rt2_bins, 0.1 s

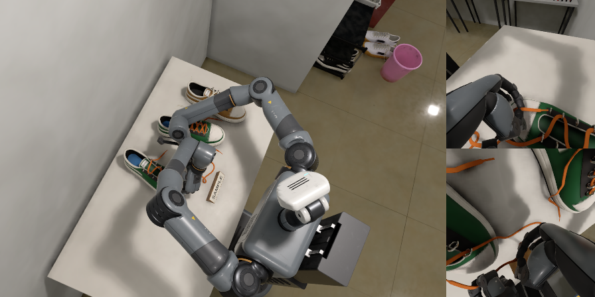R 406 -73 75, -58 70 -42, -19 -62 -76, 0, tips 17 39 108, 24 50 109, 6 45 63, -14 43 56. L 434 -1 76, 56 15 -82, 66 -67 33, 0, tips 16 -39 107, 24 -50 109, 6 -45 63, -14 -43 56. Base. Camera 238 274 1452, 8 -35 -93, -86 -50 11

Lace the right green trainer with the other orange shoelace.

0 129 128 128 131 132 130 255 128 128 128 128 128 128 128 128 128 128 128 128 130 128 127 128 128 128 255 128 128 128 128 128 128 128 128 128 128 128 128 128 128 128
